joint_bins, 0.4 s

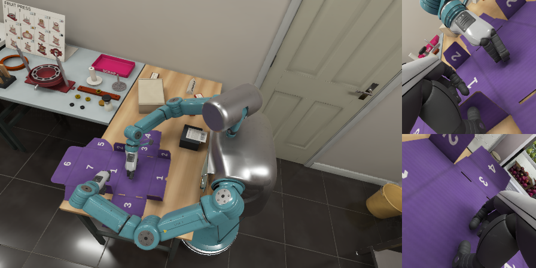R joints 69 20 -71 83 81 -62 -38, 502 8 -2, 0 1 -100, 0 100 1, 12, tips 17 28 106, 17 66 107, 6 44 74. L joints 68 22 -42 61 88 -82 -68, 593 118 52, 0 -15 -99, 0 99 -15, 13, tips 17 -27 106, 17 -67 107, 7 -44 74. Torso joints 225. Base. Camera 283 551 1070, -8 -63 -77, -98 -8 16

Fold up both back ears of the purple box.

128 128 128 128 128 128 128 38 128 128 129 128 128 129 128 128 128 119 114 131 114 143 146 112 35 128 128 128 128 128 128 128 128 128 128 128 128 128
